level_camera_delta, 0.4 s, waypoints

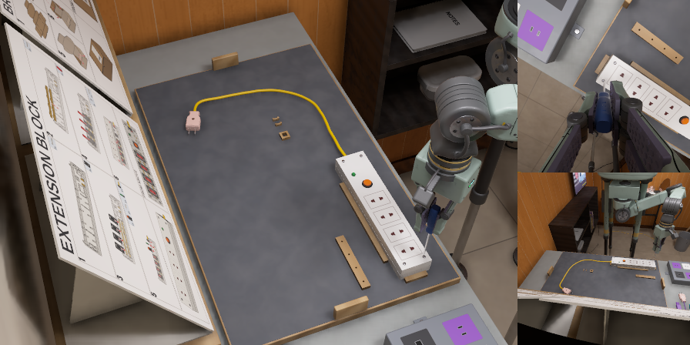R 260 966 715, -1 100 -3, -80 1 60, 14. Base. Camera 1124, -2 76 65, 100 2 0

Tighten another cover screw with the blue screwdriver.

R502501499500408500492 B500500500
